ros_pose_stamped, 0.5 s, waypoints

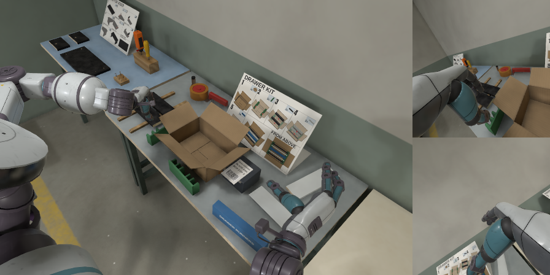R 665 -306 426, 62 74 -24, 78 -55 31, 119, tips 21 -14 152, 30 130 154, 6 130 155. L 637 384 235, 30 9 -95, -57 -78 -25, 53, tips 22 -21 153, 30 -94 154, 6 -94 154. Base. Camera 204 -479 1009, 46 53 -71, 75 -66 0
right_pose: {position: {x: 0.6653, y: -0.3064, z: 0.4261}, orientation: {x: -0.651, y: -0.446, z: -0.592, w: 0.165}}
right_gripper: {position: 0.1190}
right_thumb: {thumb_x: 0.0213, thumb_y: -0.0136, thumb_z: 0.1519}
right_index: {index_x: 0.0299, index_y: 0.1296, index_z: 0.1536}
right_middle: {middle_x: 0.0058, middle_y: 0.1303, middle_z: 0.1545}
left_pose: {position: {x: 0.6369, y: 0.3837, z: 0.2345}, orientation: {x: -0.935, y: 0.317, z: -0.132, w: 0.091}}
left_gripper: {position: 0.0525}
left_thumb: {thumb_x: 0.0218, thumb_y: -0.0212, thumb_z: 0.1533}
left_index: {index_x: 0.0297, index_y: -0.0941, index_z: 0.1544}
left_middle: {middle_x: 0.0057, middle_y: -0.0941, middle_z: 0.1542}
base: {forward: 0.0000, left: 0.0000, turn_left: 0.000}

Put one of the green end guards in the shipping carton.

right_pose: {position: {x: 0.6654, y: -0.3062, z: 0.4262}, orientation: {x: -0.649, y: -0.446, z: -0.593, w: 0.164}}
right_thumb: {thumb_x: 0.0212, thumb_y: -0.0135, thumb_z: 0.1519}
left_pose: {position: {x: 0.6294, y: 0.4322, z: 0.1293}, orientation: {x: -0.986, y: 0.029, z: -0.162, w: 0.022}}
left_gripper: {position: 0.0523}
left_thumb: {thumb_x: 0.0218, thumb_y: -0.0206, thumb_z: 0.1534}
left_index: {index_x: 0.0296, index_y: -0.0933, index_z: 0.1545}
left_middle: {middle_x: 0.0058, middle_y: -0.0947, middle_z: 0.1540}
base: {forward: 0.0000, left: 0.0001, turn_left: 0.000}
